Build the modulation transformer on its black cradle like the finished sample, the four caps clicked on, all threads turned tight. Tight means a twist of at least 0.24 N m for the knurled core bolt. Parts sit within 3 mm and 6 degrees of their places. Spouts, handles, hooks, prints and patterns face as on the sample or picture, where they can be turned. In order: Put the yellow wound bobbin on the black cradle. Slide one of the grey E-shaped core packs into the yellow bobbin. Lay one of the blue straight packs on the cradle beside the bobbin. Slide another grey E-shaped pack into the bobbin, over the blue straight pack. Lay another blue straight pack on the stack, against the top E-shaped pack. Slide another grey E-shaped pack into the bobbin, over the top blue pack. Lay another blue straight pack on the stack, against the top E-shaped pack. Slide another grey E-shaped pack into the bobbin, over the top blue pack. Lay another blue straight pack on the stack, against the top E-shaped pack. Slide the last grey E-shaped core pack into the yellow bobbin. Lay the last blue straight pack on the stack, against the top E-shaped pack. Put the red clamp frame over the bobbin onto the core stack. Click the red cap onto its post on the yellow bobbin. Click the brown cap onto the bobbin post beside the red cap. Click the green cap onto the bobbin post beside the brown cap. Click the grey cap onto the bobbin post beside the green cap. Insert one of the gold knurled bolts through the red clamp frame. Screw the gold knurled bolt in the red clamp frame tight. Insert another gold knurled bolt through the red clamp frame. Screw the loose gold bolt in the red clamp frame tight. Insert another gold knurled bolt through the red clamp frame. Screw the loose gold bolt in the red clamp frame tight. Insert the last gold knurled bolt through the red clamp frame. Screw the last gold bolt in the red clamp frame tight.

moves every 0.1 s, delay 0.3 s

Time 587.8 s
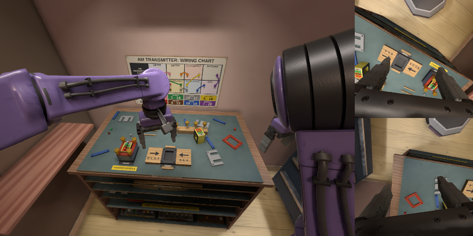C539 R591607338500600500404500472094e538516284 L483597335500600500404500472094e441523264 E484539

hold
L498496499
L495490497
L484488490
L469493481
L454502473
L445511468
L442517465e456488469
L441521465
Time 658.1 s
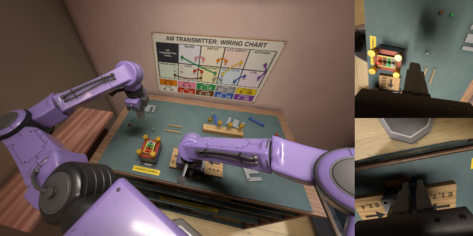C548 R511657311500600500402500519015e568557268 L459620359500600500520500598000e392580312 E536548

R500500496
R499499492
R498499489
R498499487
R498500487
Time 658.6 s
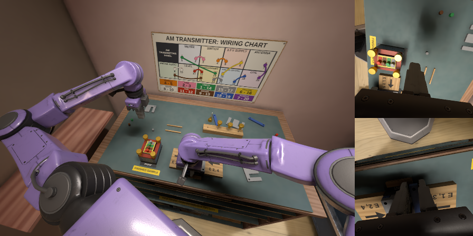C548 R511658310500600500402500519022e568557268 L459620359500600500520500598000e392580311 E536548

R498500487
R499500491501500500500e503498499
Re503500499
hold
R500500499500500500478
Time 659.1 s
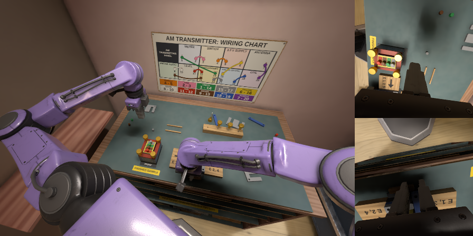C548 R510657306500600500402500519022e568555268 L459620359500600500520500598000e392580312 E536548

hold
hold
hold
R500500500
R500500503
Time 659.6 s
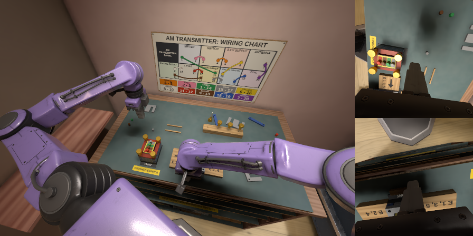C548 R510657305500600500402500519000e568554267 L459619359500600500520500598000e392579311 E536548

R501500506
R501500508
R502500509
R502500509
R502500509
R502500509
R502500509
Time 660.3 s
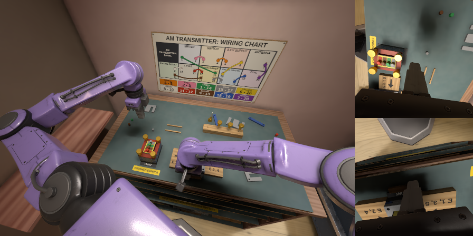C548 R510657306500600500402500519000e568555268 L459619359500600500520500598000e392579312 E536548

R502500507
R502500506
hold
hold
hold
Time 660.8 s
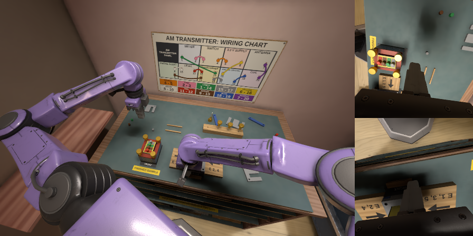C548 R511657310500600500402500519000e568557268 L459619359500600500520500598000e392579312 E536548

hold
R499493497 L504493499
R501486493 L510488497
R514480485e518482490 L526489491500499500500
R530478478e532477483 L542497484500498500510
R545479471e544474475 L557508479500497499508
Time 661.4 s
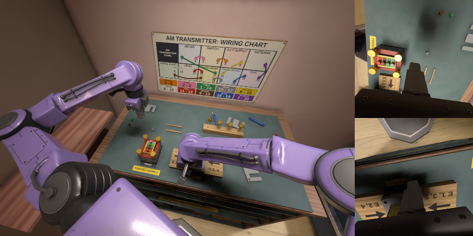C548 R511657311500600500402500519000e568557268 L459619359500600500520500598000e392579312 E536548

R555480467e548473469 L564516477500496499500
R559481464e550475463 L566521476500496499506
R559481464e550477458 L566523476500496499500
R559481464e549480453 L566524476500496499500
R560481464e547483448 L566524476499496498507e552490535
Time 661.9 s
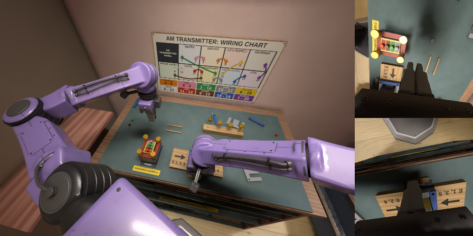C548 R520650304500600501402500519000e580548261 L472618355500600500518500598006e399575320 E536548

R560481463e545486444 L567524476500496498500e556493533
R560481463e542490439 L567523476500496498500e560496530
R559481463e539493435 L567523476500496498500e564497526
R560481464e536498430 L567523476500496498507e566499521
R560481464e532502426 L567523476500496498500e568502517
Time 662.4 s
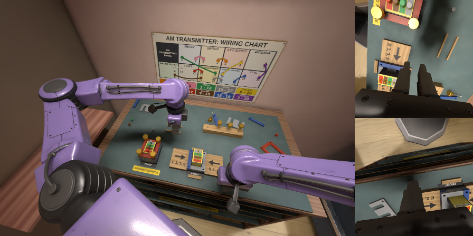C548 R544642290500600501402500519000e599540242 L498627346501600500512500599019e417569335 E536548

R560482464e527508423 L567524476500497498500e569504512
R560482463e522513421 L567523476500496498500e570507506
R560482463e516519421 L567523476500496498506e570509501
R560481463e511526421 L567523476500496498500e569511496
R559481463e505532424 L567523476500496498500e569513489
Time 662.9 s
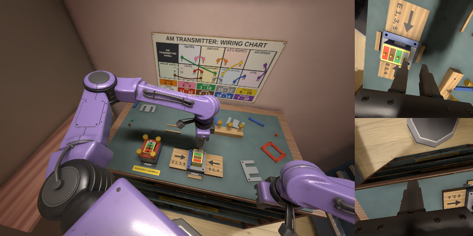C548 R567635276500600501402500519000e614539214 L524637336502600500507500600026e444568344 E536548

R559481464e501541428 L567523477500496498500e567515485
R559482464e498553434 L567523477500496498506e566517480
R557483466e497565444 L567523477500496498500e564519474
R554484467e494564455 L565523477500496498500e562520471
R545487472e493552469 L559521480e554519468
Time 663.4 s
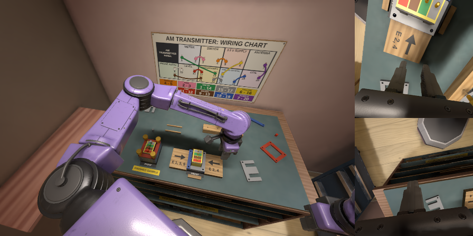C548 R593626261500600501402499520000e618550183 L553647326503600499501500600032e471572342 E536548

R535490479 L549518483501497498500e544517470
R520494487 L536513488
L523508493
L513504497
hold
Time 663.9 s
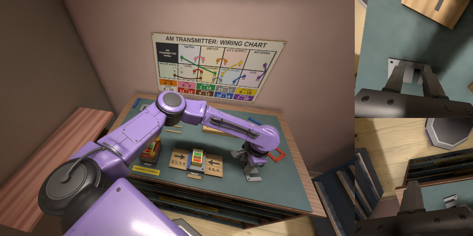C548 R611621250499600501402499519000e615573165 L576655318504600499497501600038e495580331 E536548

L502501500
hold
hold
R500500500 L500505500
L500509500
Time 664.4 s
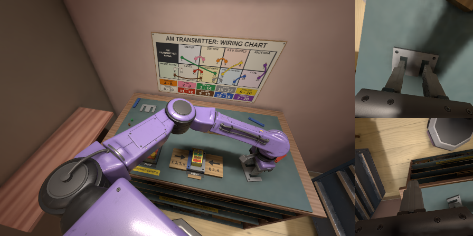C548 R615620247500600500402500519000e615575163 L584658315505600500495500600038e500582326 E536548

L500514500500499500500
L500515500
L500513500
L500509500
hold
hold
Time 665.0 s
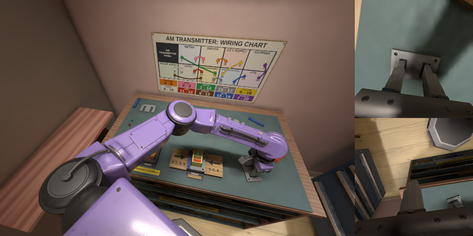C548 R615620247500600500402500519000e615575164 L584661315505600500495500600038e501584325 E536548

L500501500
L500501500500500500462
hold
hold
hold
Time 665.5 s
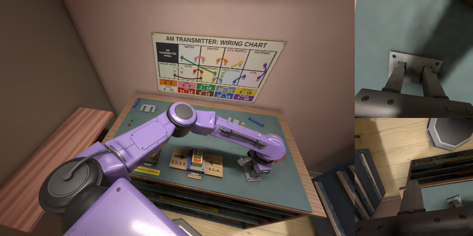C548 R615620247500600500402500519000e615575164 L584664315506600500494500600038e501585325 E536548

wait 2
L497493501
L493485501e493493508
L480475504500501500500e479486519
L466469506500503500500
L451467508500504500500
L441469509500506500500e446477533
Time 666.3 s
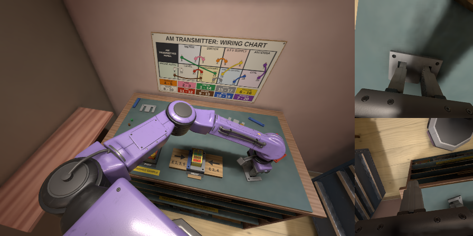C548 R615620247500600500402500519000e615575163 L583662315505600500494500600031e500584326 E536548

L436472510499506501500
L434474510499507501500
L434475511499506501500e436483521
L433476511500507501500e434485516
L433476511500507501500e433487511
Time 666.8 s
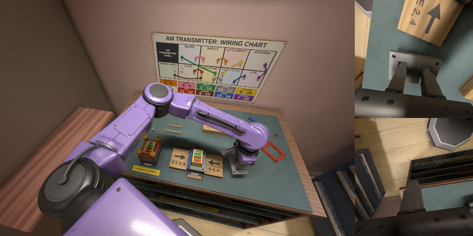C548 R615620247500600500402500519000e615575163 L563650318506600500501500600031e483575338 E536548

L433475511500507501500e430488506
L433476510500506501500e431489500
L433476510500506501500e428493495
L433479510500507501500e428496489
L434484511500507501500e428501484
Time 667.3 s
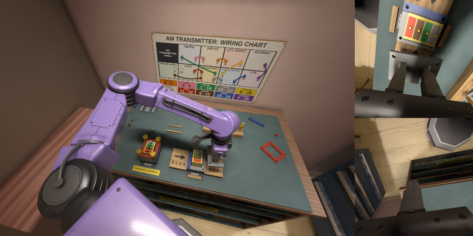C548 R615620247500600500402500519000e615575163 L537641323506600499510500600031e457569344 E536548

L441503509e437511483
L452522508500504500500
L468541505
L483548503
L493543500
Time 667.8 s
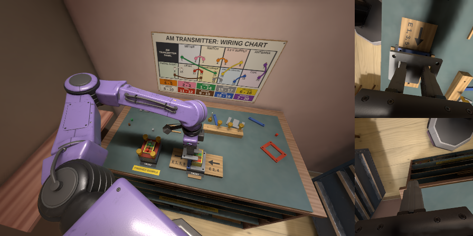C548 R615619247500600500402500519000e615575164 L512635327506600499518500598031e429569340 E536548

L498532500
L499519500
L500510500
L500504500
hold
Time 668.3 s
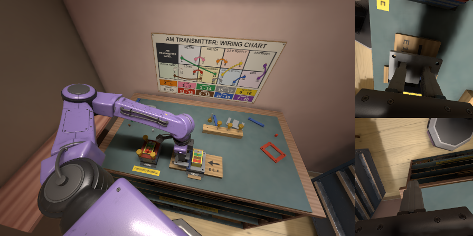C548 R615620247500600500402500519000e615575163 L506652328505600499520500598031e422576338 E536548

hold
hold
L502501499
L505502498500500501500
L509503498
L511502498
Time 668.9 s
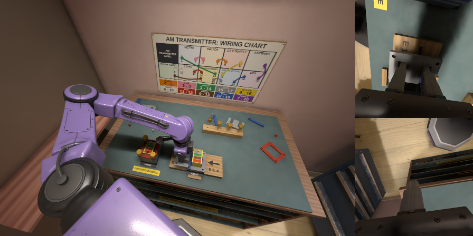C548 R615620247500600500402500519000e615575163 L506655328505600499520500598031e422577338 E536548

L512501498
L513500497
L512499497
L511499497
L509500498
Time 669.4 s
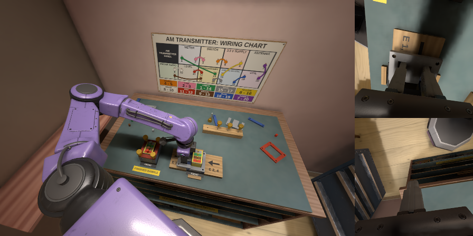C548 R615620247500600500402500519000e615575163 L508656327504600499520500598031e427577340 E536548

L507500499
L504500499
hold
hold
hold
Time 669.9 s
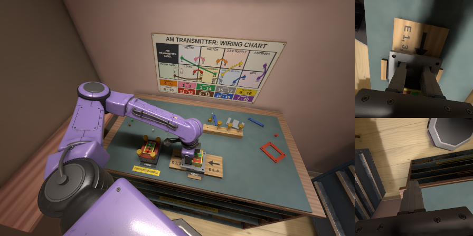C548 R615620247500600500402500519000e615575163 L513656327504600499520500598031e431577341 E536548

L501501499500500500510
L501501499500500500506
hold
hold
hold
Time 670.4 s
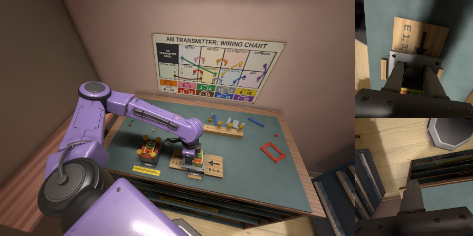C548 R615620247500600500402500519000e615575163 L514656327504600499520500598041e432577342 E536548

hold
L501495500
L501491500e496500500
L501489500
L500490500500500499487
L493493501500500500500
L483496503500500501484
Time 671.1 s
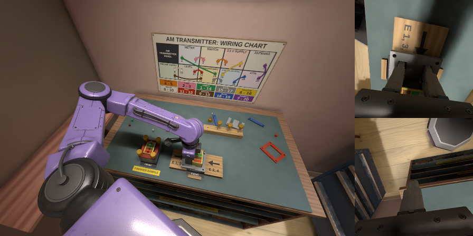C548 R615620247500600500402500519000e615575163 L514655327504600499520500598037e432576342 E536548

L471499505500500503500
L465500506500500504494
L468500506
L477501504501500503500
L487505502
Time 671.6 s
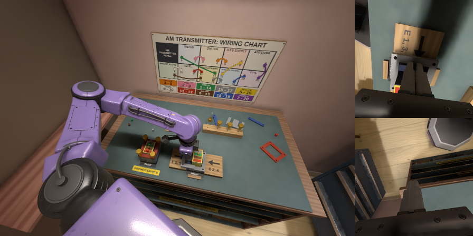C548 R615620247500600500402500519000e615575164 L509652327503600499520500598006e427575340 E536548

L495509501
L499510500
L501509500
L505505499
L509502498
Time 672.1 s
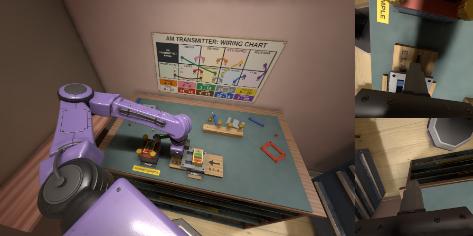C548 R615620247500600500402500519000e615575164 L501652329500600500520500598000e420575337 E536548

L513501497
L515500497
L515500497e515501507
L515500497e514502506
L512500498
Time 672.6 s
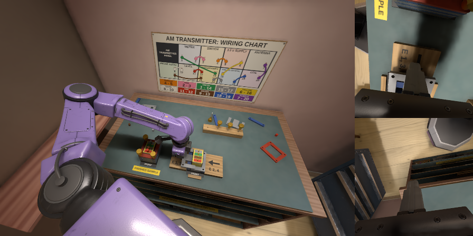C548 R615620247500600500402500519000e615575164 L502655329500600500520500598000e423576339 E536548

L510500498
hold
hold
hold
hold
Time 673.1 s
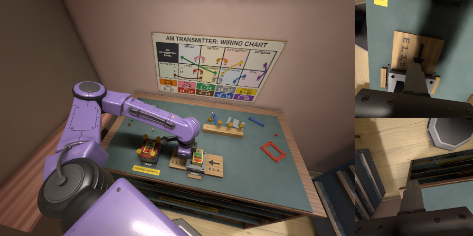C548 R615619247500600500402500519000e615575164 L508655328500600500520500598000e429576341 E536548

L497493501
L494484501
L494468501
L495454502
L493444506e483481492
L488442513500498500500e478483489
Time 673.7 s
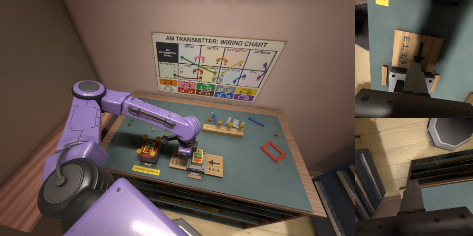C548 R615619247500600500402500519000e615575163 L508653327500600500520500598000e429575341 E536548

L477457526499492500500e469495485
L466476539499484500510
L457496548499478500500
L453509552500475501500
L453514553500474501500
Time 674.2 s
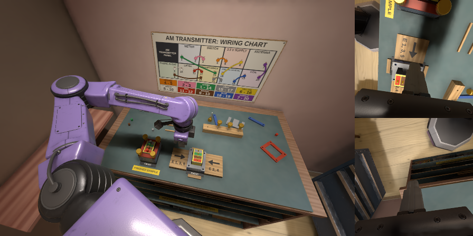C548 R615619247500600500402500519000e615575164 L503633332500600500516500599000e421569337 E536548

L454516553501474501506
L454517552500474500500
L454517552501474500500
L453517552500474500500
L454517553501474501506
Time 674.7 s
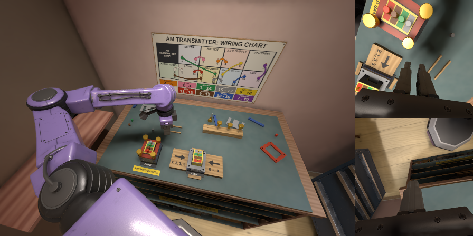C548 R615620247500600500402500519000e615575163 L485637353500600500482501598016e407573328 E536548

L454517553500474501500
L454517552500474501500
L454517552501474500500
L454517552501474500507
L454516553501474500500
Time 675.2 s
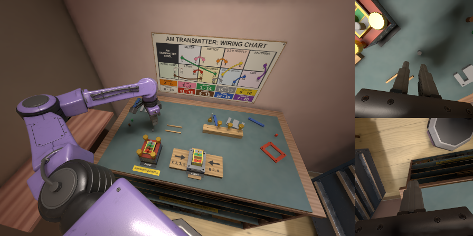C548 R615620247500600500402500519000e615575163 L469643372500600499451501587022e401576324 E536548

L454516553501474500500e513502513
L455516553501474500500e517502516
L455517553501474501505e522503519
L456516553501474501500e529503523
Re500499500 L457516551501475501500e536507525
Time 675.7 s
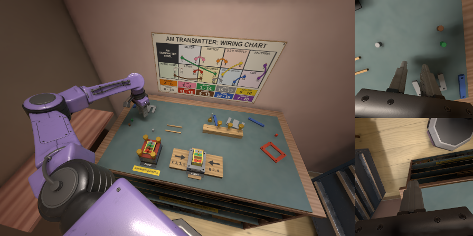C548 R615620247500600500402500519000e615575163 L449650395500600499421501562029e404576326 E536548

L462513545501478500500
L469511538501482500500
L478508527501487500500
L486506518501491500500
L494503510
